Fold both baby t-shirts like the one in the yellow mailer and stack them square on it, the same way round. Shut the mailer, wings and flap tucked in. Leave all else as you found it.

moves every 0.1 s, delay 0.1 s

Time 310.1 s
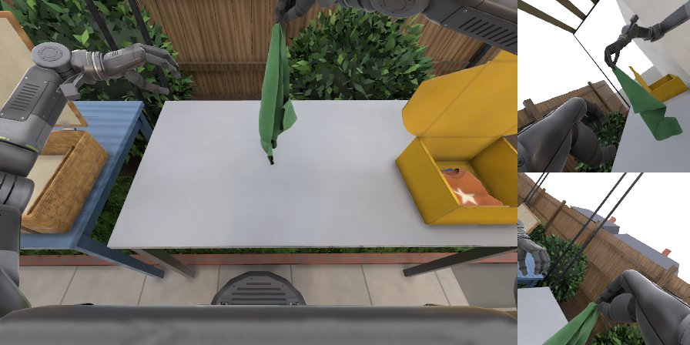C555 R512539370467582547453443567000t513545624i521553626m503552626r487547622l472549609e609528296 L441576377566572522432569477041t515482624i521425626m504425625r488425622l473423610e387574289 E500554

R468506491498499498500 L493501499499498503500
R469507491498499498500 L493502499499498503500
R472508491498499498500e480494512 L495502499500498503500
R476509491498499498500 L496502499500498502500
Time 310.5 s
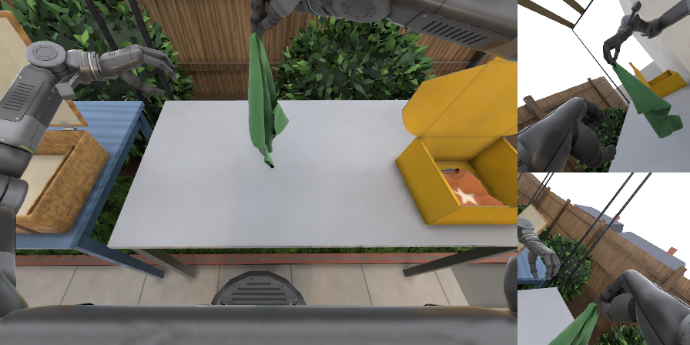C555 R499542366468584543450446568000t513545624i521553626m503552626r487547622l472549609e602527301 L439577377563575522430566474041t515482624i521425626m504425625r488425622l473423610e386573288 E500554

R480510491498498498500 L498503498499498502500
R483513492497498498500 L499504498499498503500e496496498
R488514494497498498500 L499505499499498504500
R493515494497499498500 L499505499499498503500
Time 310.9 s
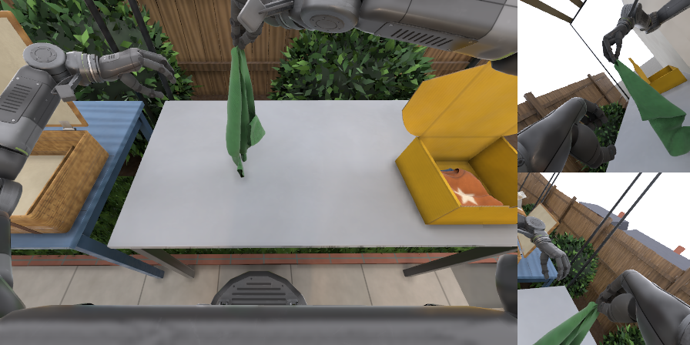C555 R490547363470587539447451569000t513545624i521553626m503552626r487547622l472549609e595526305 L437580377559577523428563472041t515482624i521425626m504425625r488425622l473423610e385572287 E500554

R498518494497499499500 L502506499498497503500
R503520495498499499500 L504507499498496505500
R508524495498500498500 L505508499498496505500
R511526495497500498500e506510499 L506509498498496505500
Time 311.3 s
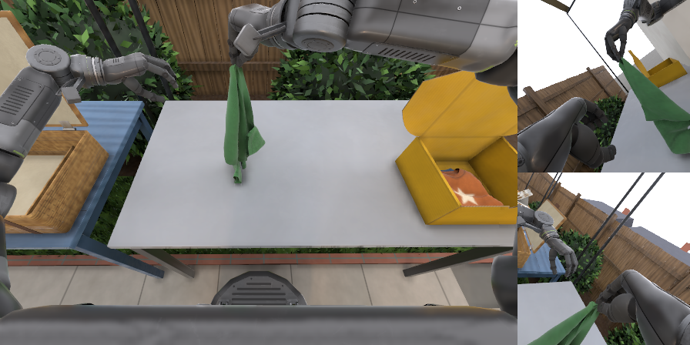C555 R490556362472589536445454570000t513545624i521553626m503552626r487547622l472549609e594529307 L437583377553581524426558467041t515482624i521425626m504425625r488425622l473423610e384572286 E500554

R513529495497500498500e510510497 L506512498498495505500
R516530496497500498500 L507512499498494506500
R518531496498500498500 L509511499497495506500
R521532497497500498500 L510511498497496505500
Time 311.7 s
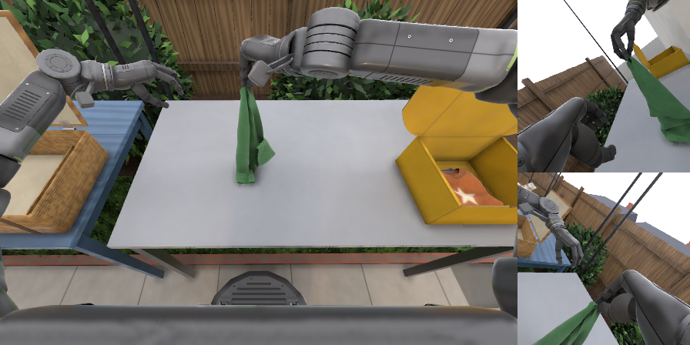C555 R495568360475591532443459572000t513545624i521553626m503552626r487547622l472549609e598533306 L439588377545586524424551459041t515482624i521425626m504425625r488425622l473423610e382571284 E500554

R523532496497500498500 L511512498497496505500
R527532496497500498500 L511512498497495505500
R529532497498500498500e520513487 L513512498497495505500
R531532497498500498500e520511485 L514511497497495505500e500495502
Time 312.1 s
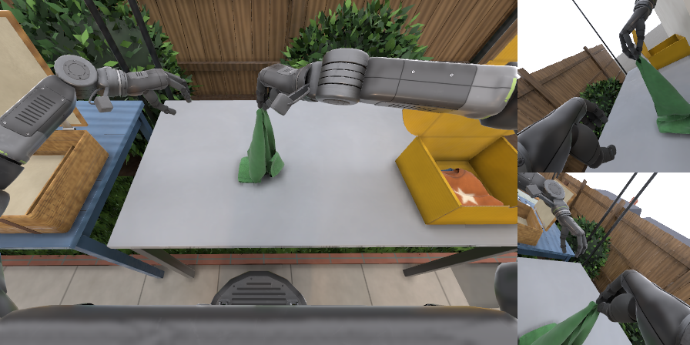C555 R505582359477593528442464573000t513545624i521553626m503552626r487547622l472549609e605541302 L443594377537590523424544452041t515482624i521425626m504425625r488425622l473423610e382571284 E500554

R532533497497500498500e520511484 L515512497497496506500
R532532496497500498500 L514511498497496506500
R531533496497500497500 L515513498497495505500
R530531496 L515512498497495504500
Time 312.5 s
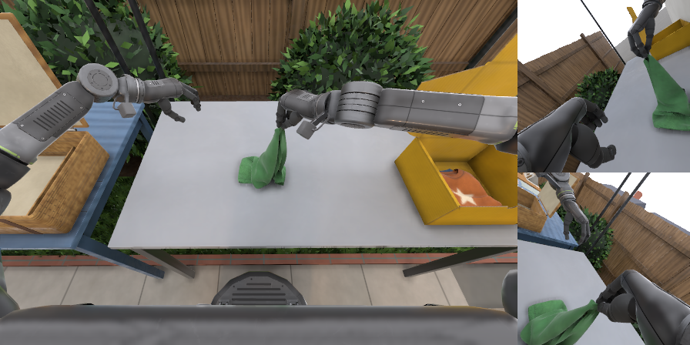C555 R518598358480595525441468575000t513545624i521553626m503552626r487547622l472549609e613547296 L448601376528594520424535445041t515482624i521425626m504425625r488425622l473423610e382570285 E500554

R530530496498500498500 L516512498497495504500
R529530495 L517512498497495504500
R528529496498500499500 L518511498497495504500
R529528496498500499500 L517511498497495504500
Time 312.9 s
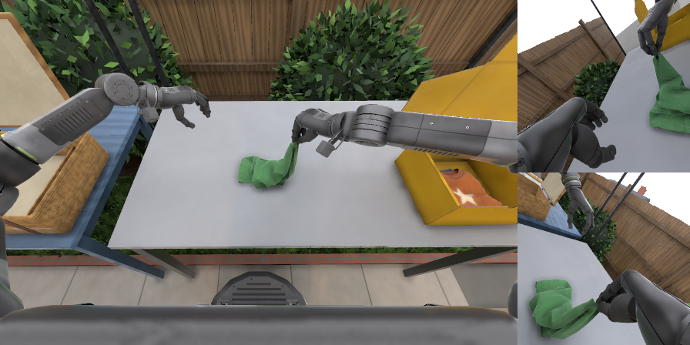C555 R531611356482596522440472575000t513545624i521553626m503552626r487547622l472549609e619552289 L455607376522596517427528438041t515482624i521425626m504425625r488425622l473423610e384569288 E500554

R528526496499500499500 L517511498497495504500
R527525495499500498500 L516511498497495504500
R526523496e507501490 L515510498497495504500
R526522496498501499500 L514510498497495504500
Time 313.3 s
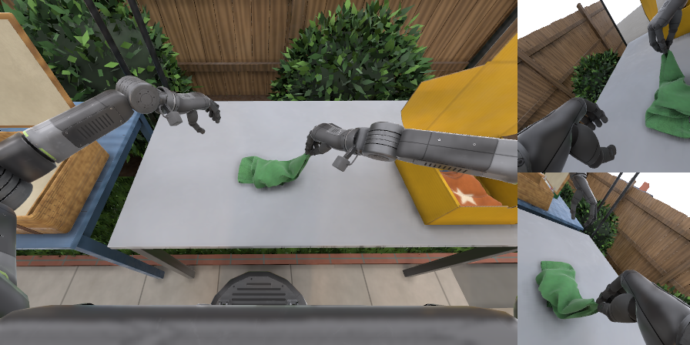C555 R541621355484597520440474576000t513545624i521553626m503552626r487547622l472549609e623555283 L461611375516598514430521432041t515482624i521425626m504425625r488425622l473423610e387569292 E500554

R526520496498501499500 L514510498497495503500
R525517496499500499500 L514509499497495503500
R524517495 L514509498496496503500
R523515496499500499500 L512508498496496503500e511498511
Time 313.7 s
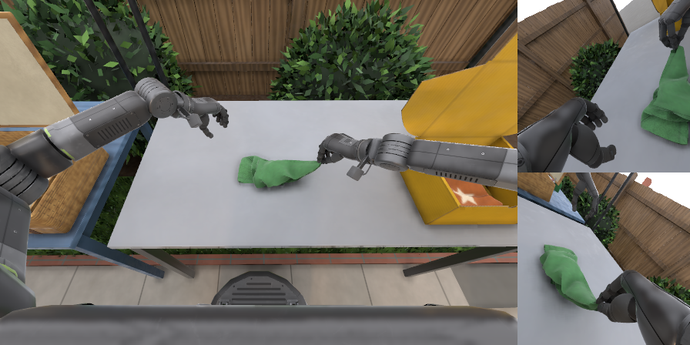C555 R552630353485597518440476576000t513545624i521553626m503552626r487547622l472549609e626554279 L467616375510599511434514426041t515482624i521425626m504425625r488425622l473423610e392570296 E500554

R524515496 L512508498496496503500
R522513496 L511508499497496503500
R522513496500500499500 L511508499497496503500
R522512496499500499500 L511507498497496503500
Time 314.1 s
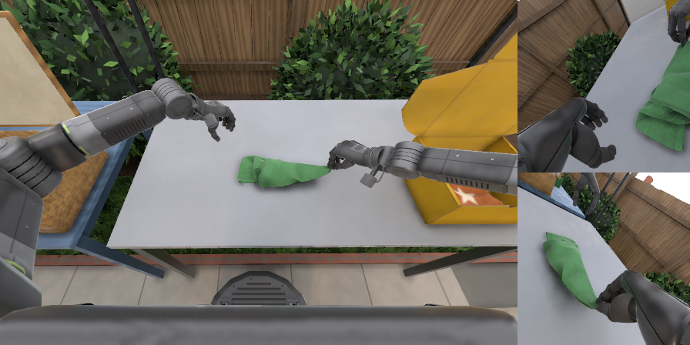C555 R563637352486597517440478577000t513545624i521553626m503552626r487547622l472549609e628553276 L472620374504600505438506421041t515482624i521425626m504425625r488425622l473423610e396570300 E500554

R522512496 L511507498497496503500
R519510496 L510506499497496503500
R512506497 L506504499
hold
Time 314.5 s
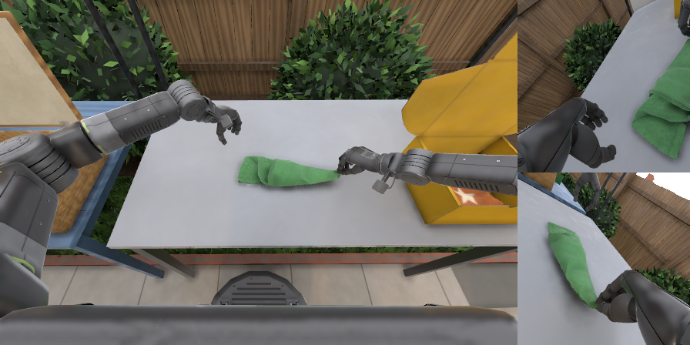C555 R571642350487598517440479577000t513545624i521553626m503552626r487547622l472549609e627550276 L476623374500600500443501418041t515482624i521425626m504425625r488425622l473423610e401571303 E500554

hold
hold
hold
hold
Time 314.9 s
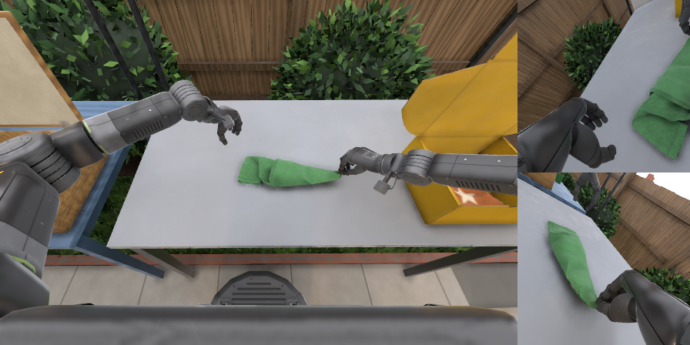C555 R572642350487598517440479577000t513545624i521553626m503552626r487547622l472549609e627549277 L477623374500600500443500418041t515482624i521425626m504425625r488425622l473423610e402571303 E500554

R498499499 L499499499
hold
L498499499
hold
hold
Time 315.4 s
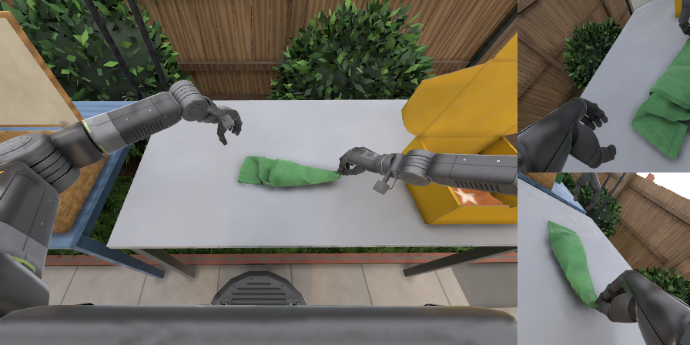C555 R572642350487598517440479577000t513545624i521553626m503552626r487547622l472549609e627549277 L476623374500600500443500418041t515482624i521425626m504425625r488425622l473423610e402571303 E500554

L506499499497498500500t500498500i500502500r500501500
L513500499494497501500t500499500i500501500m500501500
L518499499493497502500
L518500499493496502500
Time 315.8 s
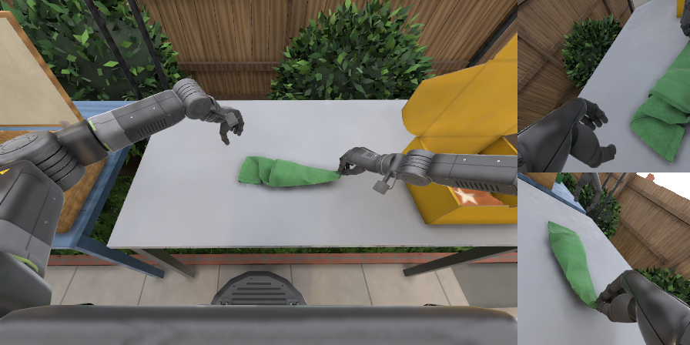C555 R572642350487598517440479577000t513545624i521553626m503552626r487547622l472549609e628549277 L479623373499600496445496417040t515481624i521426626m504425625r488425622l473423610e405571305 E500554

L518501499493495502500
L519501499492495502500
L522501499491495502500
L523502499490495503500
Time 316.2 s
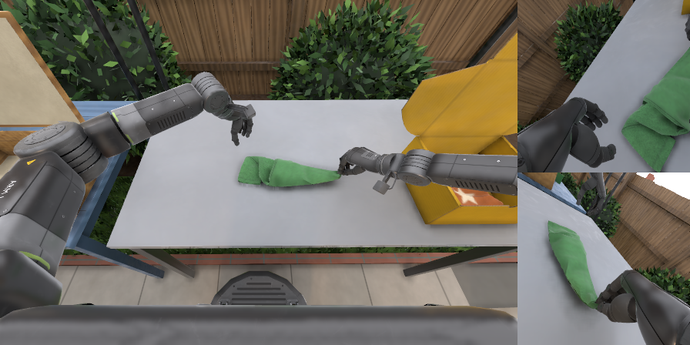C555 R572642350487598517440479577000t513545624i521553626m503552626r487547622l472549609e627549276 L487624373497599484451485414039t515481624i521426626m504426625r488426622l473423610e415570310 E500554

L524504499490494503500
L525504499490494503500
L525505498490494503500
L525505498490494502500
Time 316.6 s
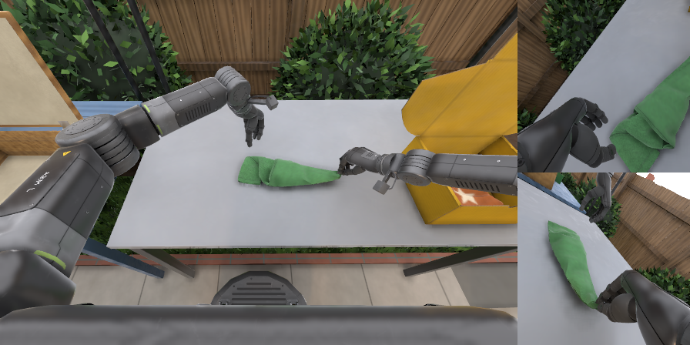C555 R572642350487598517440479577000t513545624i521553626m503552626r487547622l472549609e627549276 L497626372495595469459470414039t515481624i521426626m504426625r488426622l473423610e429570314 E500554

L524506498491494502500
L523506497491495502500
L522507497493496502500
L521509497495497502500
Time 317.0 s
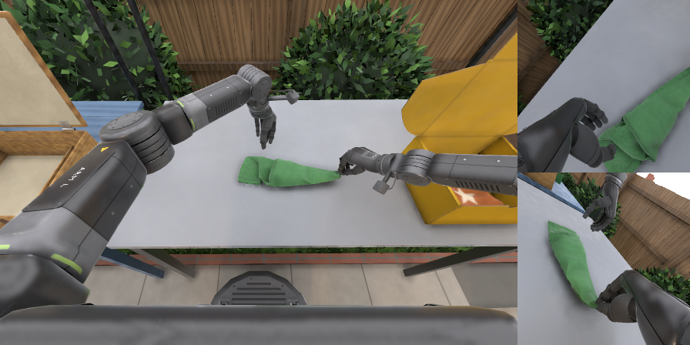C555 R572642350487598517440479577000t513545624i521553626m503552626r487547622l472549609e627549276 L507628371495590457466458416039t515481624i521426626m504426625r488426622l473423610e447569316 E500554

L519511497
L517514496
L515515497
L514514497
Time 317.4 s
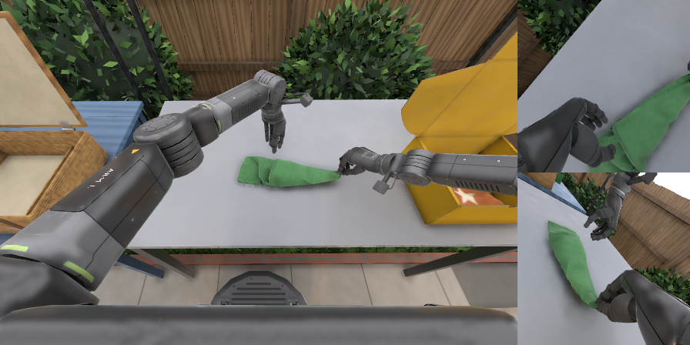C555 R571642350487598517440479577000t513545624i521553626m503552626r487547622l472549609e627549276 L516634370494587451470452418039t515481624i521426626m504426625r488426622l473423610e460570314 E500554

L509508498
L503503498
hold
hold
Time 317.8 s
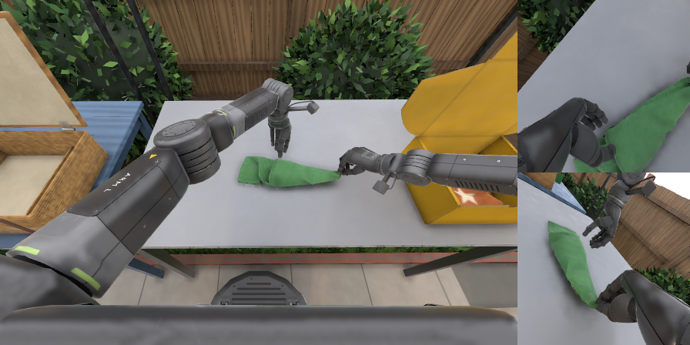C555 R571642350487598517440479577000t513545624i521553626m503552626r487547622l472549609e627549276 L521638370494587451470452418039t515481624i521426626m504426625r488426622l473423610e468570312 E500554

hold
hold
L498501498t500505500i500494500m500494500r500494500l500495500
L496503498t500508500i500491500m500491500r500491500l500493500
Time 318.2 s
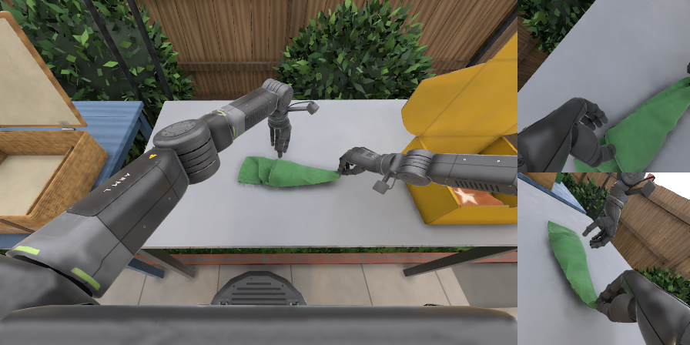C555 R571642350487598517440479577000t513545624i521553626m503552626r487547622l472549609e627549276 L521638370494587451470452418039t515481624i521426626m504426625r488426622l473423610e468570312 E500554

L495504499l500493500
L495504499i500496500m500496500
L496504497
L496505497
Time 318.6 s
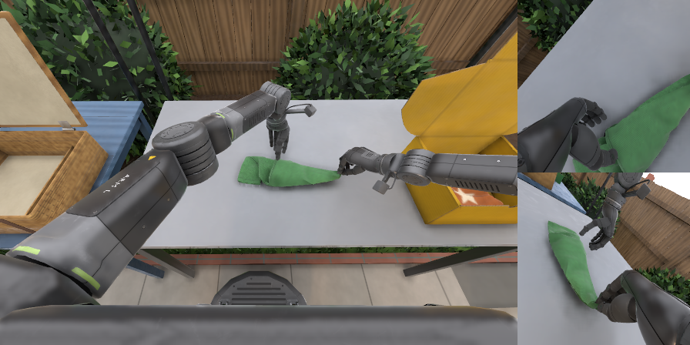C555 R571642350487598517440479577000t513545624i521553626m503552626r487547622l472549609e627549276 L519640370495587451470452418055t515488624i521418626m504417625r488417622l472415610e467572312 E500554

L498507496
L498508496
L498507495
L498506495
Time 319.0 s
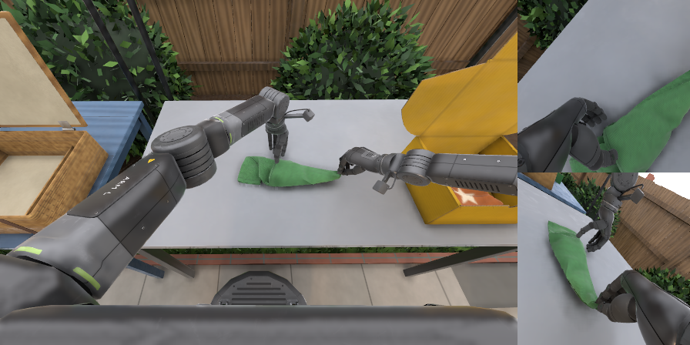C555 R571642350487598517440479577000t513545624i521553626m503552626r487547622l472549609e627549276 L519644369494587451470452418056t515488624i521418626m504417625r488417622l472415610e465574312 E500554

L498503494
L498501493e493499502
L498499493e492499502
L498498493e491501502
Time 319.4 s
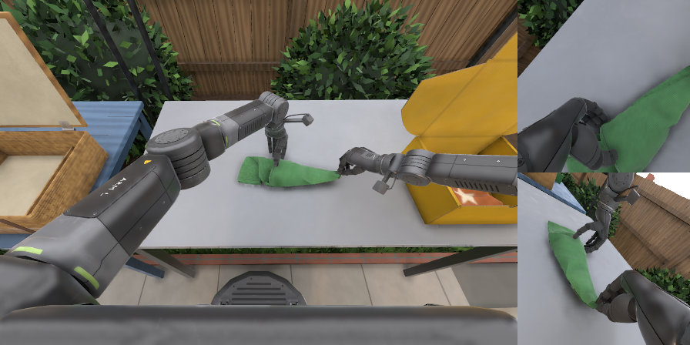C555 R571642350487598517440479577000t513545624i521553626m503552626r487547622l472549609e627550276 L518646366494587451470452418056t515488624i521418626m504417625r488417622l472415610e462575312 E500554

L498499492
L497499492
L498499494
hold
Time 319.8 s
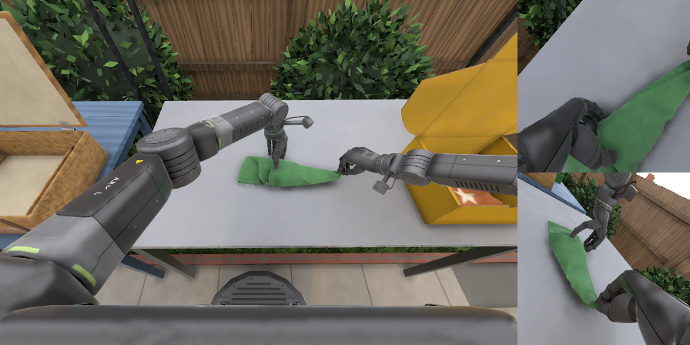C555 R571642350487598517440479577000t513545624i521553626m503552626r487547622l472549609e627549276 L518645364494587451470452418056t515488624i521418626m504417625r488417622l472415610e457576313 E500554

hold
hold
hold
L499497499t500496500i500502500m500503500r500503500l500501500
L499496500t500490500i500508500m500508500r500508500l500507500
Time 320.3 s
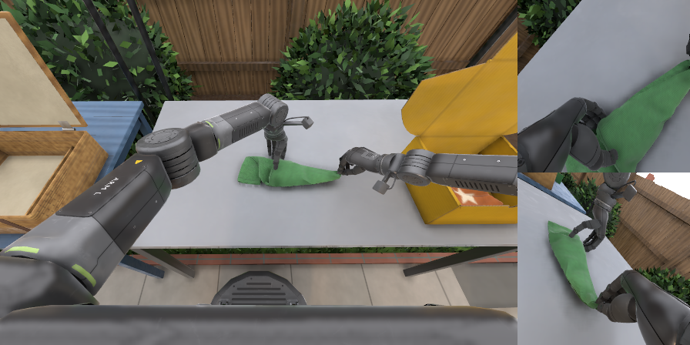C555 R571642350487598517440479577000t513545624i521553626m503552626r487547622l472549609e627549276 L518646363494587451470452418056t515488624i521418626m504417625r488417622l472415610e457576313 E500554

L500495501t500487500i500512500m500512500r500512500l500510500
L501495500t500489500i500512500m500512500r500512500l500510499
L500495500t501494499i500504499m500502499r500506500
L500495501t502482495i500509497m500505498r500505500l500507500
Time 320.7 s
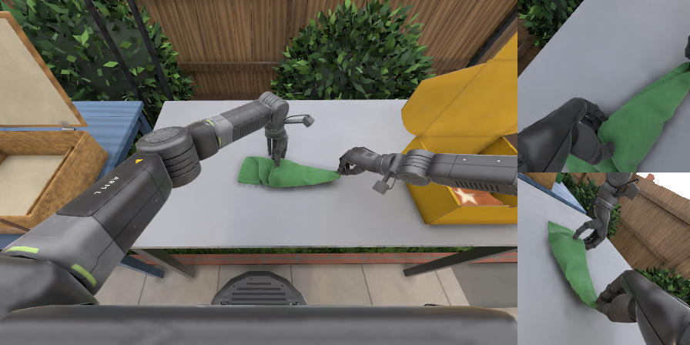C555 R571642350487598517440479577000t513545624i521553626m503552626r487547622l472549609e627549276 L518644364495587451470452418031t515476624i521430626m504430625r488430622l472426609e457576313 E500554

L500494501t503471490i499515495m500508497r500505500l500506500
L500494501t503472490i499515496
L500494501t501484494m500506499r500504500l500504500
L500495500t500496499i500505499m500503500r500504500l500504500
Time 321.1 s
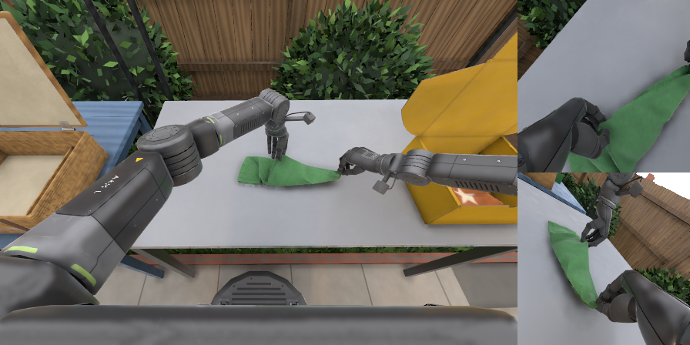C555 R571642350487598517440479577000t513545624i521553626m503552626r487547622l472549609e627549276 L518642365495587451470452418001t517454618i520440622m504436623r488434622l472432609e458575313 E500554

L500496500t500502501i500504500m500501501r500504500l500504500
L500497500t499506503i500502501r500504500l500504500
Lt499507503i500501501m500500501l500503500
L499498499t499507503i500499501m500500501r500503500l500503500
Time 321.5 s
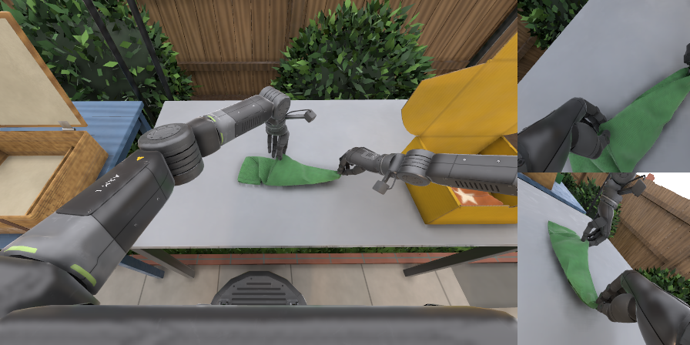C555 R571642350487598517440479577000t513545624i521553626m503552626r487547622l472549609e627549276 L519641365494587451470452418002t516457620i520441624m504438623r488440622l472437609e459574313 E500554

Lt499506502
Lt499505502
Lt500504502i500499501l500501500
Lt500503501
Lm500500501r500501500
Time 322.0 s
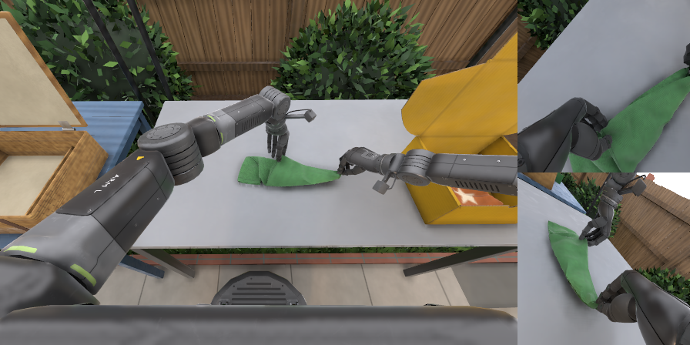C555 R571642350487598517440479577000t513545624i521553626m503552626r487547622l472549609e627549276 L519641365494587451470452418012t515465624i520439625m504438624r488442622l472440609e459574313 E500554

Lt500506501i501496500m500496501r500492500l500492500
Lt500508501i501494500m500494501
Lm500495500r500491500l500492500
Li500497500l501496500
Lt500501500
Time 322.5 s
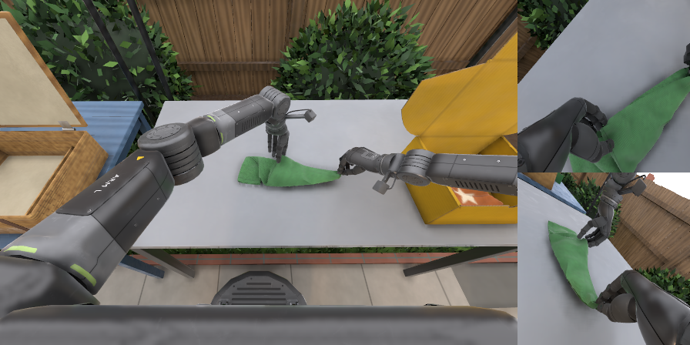C555 R571642350487598517440479577000t513545624i521553626m503552626r487547622l472549609e627549276 L519641365494587451470452418024t515473625i521434625m504433625r488434622l472432609e459574313 E500554

Lt500494500i500503500m500503500r500504500l500503500
Lt500493500i500505500m500505500r500506500l500505500
L500500499
Lt500495500i500505500m500505500r500506500l500505500
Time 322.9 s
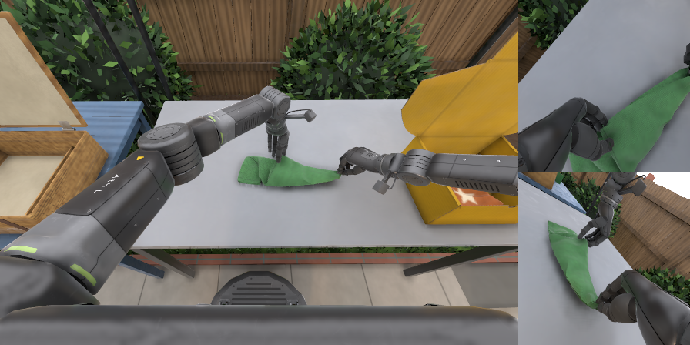C555 R571642350487598517440479577000t513545624i521553626m503552626r487547622l472549609e627549276 L519641365494587451470452418019t515470625i521435625m504435625r488436622l472433609e459574313 E500554

L500500499t500495500i500505500m500505500r500506500l500505500
L499500499t500495500i500505500m500505500r500506500l500505500
L499500499t500495500i500505500m500505500r500506500l500505500
L499500499t500495500i500505500m500505500r500506500l500505500
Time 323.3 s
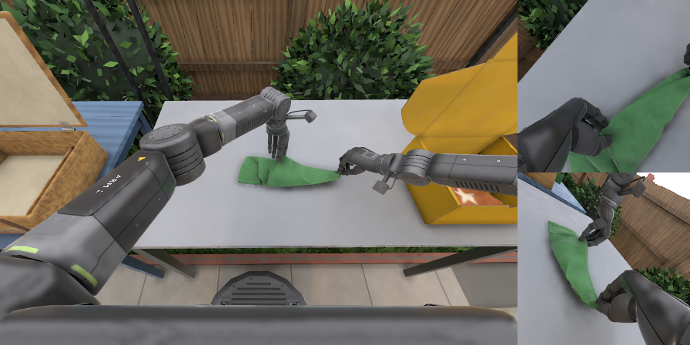C555 R571642350487598517440479577000t513545624i521553626m503552626r487547622l472549609e627549276 L519642365494587451470452418007t515464625i521441626m504441625r488443622l472440609e460574313 E500554

Lt500495500i500506500m500505500r500506499l500505500
Lt500494500i500506500m500505500r500506499l500505500
Lt500493499i500507499m500505500r500505500l500505500
Lt500492499i499508498m500506500l500505500
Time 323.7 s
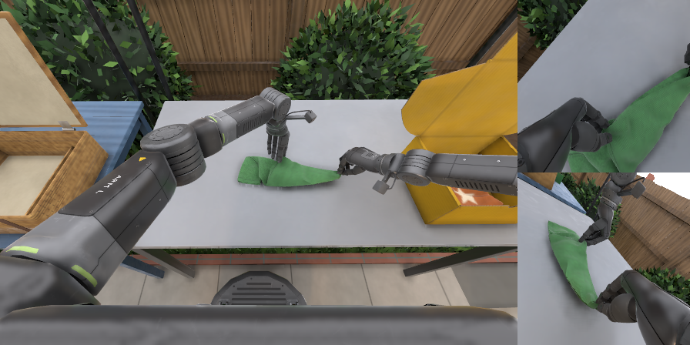C555 R571642350487598517440479577000t513545624i521553626m503552626r487547622l472549609e627549276 L519642366494587451470452418000t515461626i522445627m504447626r488450621l472446609e460574313 E500554

Lt500495498i499505498m500502499
Lt501482494i498511496m500505497
Lt503467487i498519492m501510495
Lt505458481i498522490m501512494
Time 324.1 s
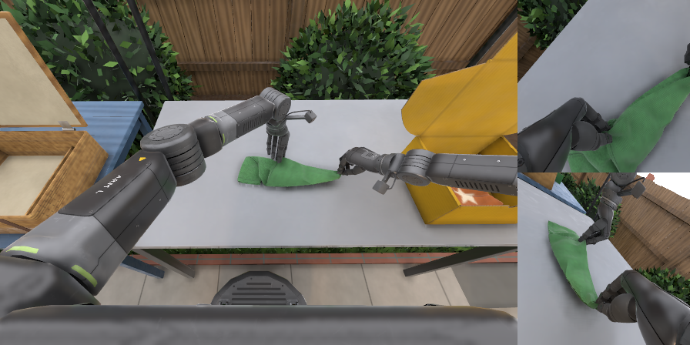C555 R571642350487598517440479577000t513545624i521553626m503552626r487547622l472549609e627549276 L519642366494587451470452418000t514462626i521448626m504449626r488453622l472450609e460574313 E500554

hold
Li498523489
hold
hold
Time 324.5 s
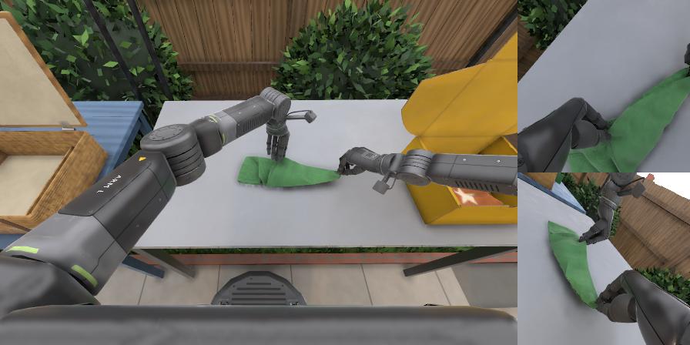C555 R571642350487598517440479577000t513545624i521553626m503552626r487547622l472549609e627549276 L519642366494587451470452418000t515458626i522447626m502450626r488453622l472451609e460574313 E500554

hold
hold
hold
hold
hold
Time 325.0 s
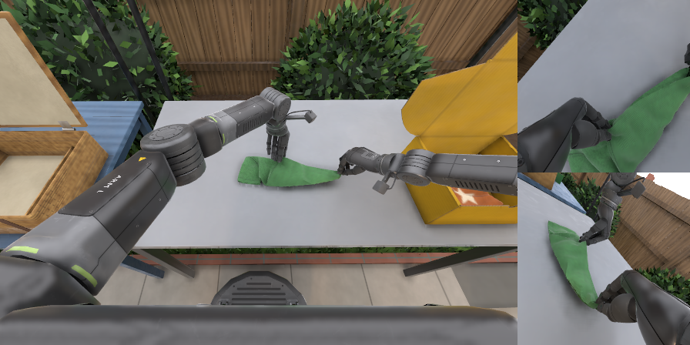C555 R571642350487598517440479577000t513545624i521553626m503552626r487547622l472549609e627549276 L519642366494587451470452418000t515458626i522447627m502450626r488453622l472451609e460574313 E500554

hold
hold
hold
hold
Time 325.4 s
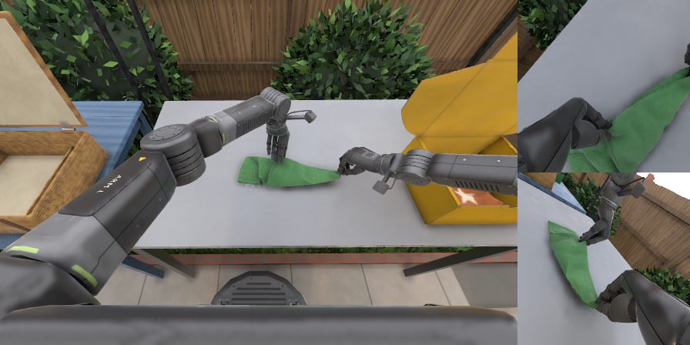C555 R571642350487598517440479577000t513545624i521553626m503552626r487547622l472549609e627549276 L519642366494587451470452418000t515458626i523447627m502450626r488453622l472451609e460574313 E500554

hold
hold
hold
hold
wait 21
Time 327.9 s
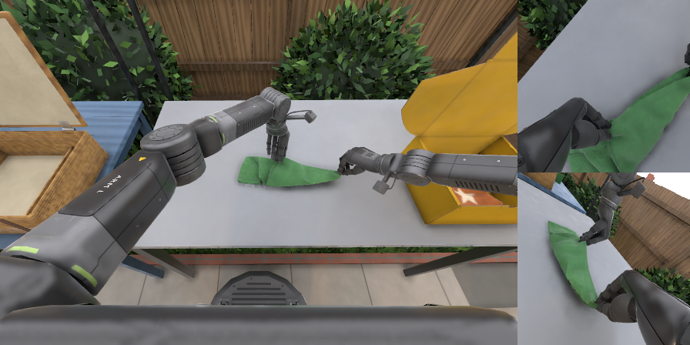C555 R571642350487598517440479577000t513545624i521553626m503552626r487547622l472549609e627549276 L519642366494587451470452418000t515457626i523447627m502450626r488453622l472451609e460574313 E500554

hold
hold
hold
hold
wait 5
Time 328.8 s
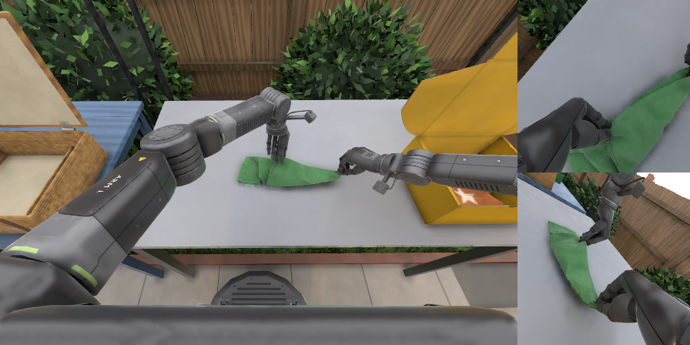C555 R571642350487598517440479577000t513545624i521553626m503552626r487547622l472549609e627549276 L519642366494587451470452418000t515457625i523447627m502450626r488453622l472451609e460574313 E500554

hold
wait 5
R495492499500501500500 L496493497503500500500
R491485500500503500500 L492487494506501500500
R488480500500504499500 L489483493509501500500
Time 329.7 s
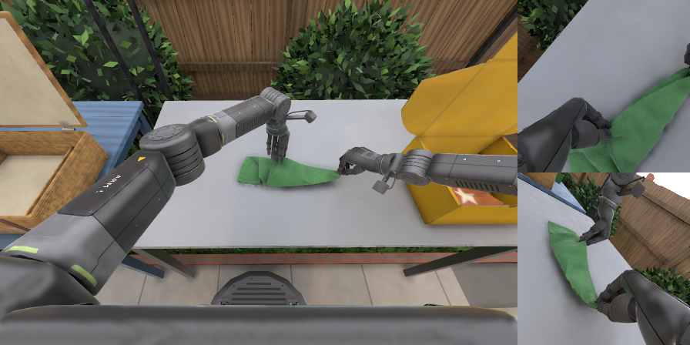C555 R571642350487598516440479577000t513545624i521553626m503552626r487547622l472549609e627550276 L519642365494587451470452417000t515457626i523446627m502450626r488453622l472451609e458574313 E500554

R488480500500504499500 L489483492509501500500
R488478500500504500500 L488482492509501500500
R487477501500505500500 L487480492510501500500
R486476501500505500500 L486478491511501500500e470488502
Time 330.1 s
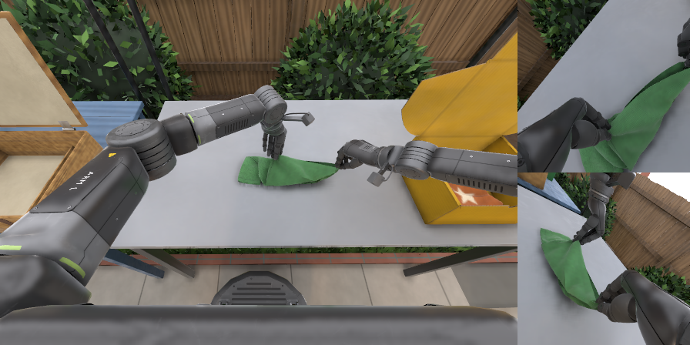C555 R567634351488598517444479580000t513545624i521553626m503552626r487547622l472549609e629552272 L515636363494593463469463413000t515457625i523446627m502450626r488453622l472451609e444573315 E500554

R485474501500505500500 L485476490512502500500
R484472501500504500500 L483475490511502499500
R483472501499504500500 L481474490510501497500
R483472501499504499500e496491508 L480472490510501496500
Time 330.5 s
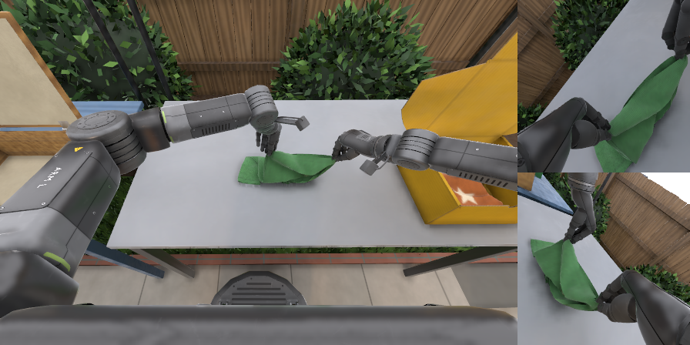C555 R561623352489598518450479584000t513545624i521553626m503552626r487547622l472549609e630551271 L509625360493598481467480408000t515457625i523446627m502450626r488453622l472451609e430568315 E500554

R483472501499504499500e496488509 L480471490510501496500
R484472501500504499500 L480471491509501497500
R484474499499504500500 L480473491509501497500
R485475499499504500500 L481472492509501497500
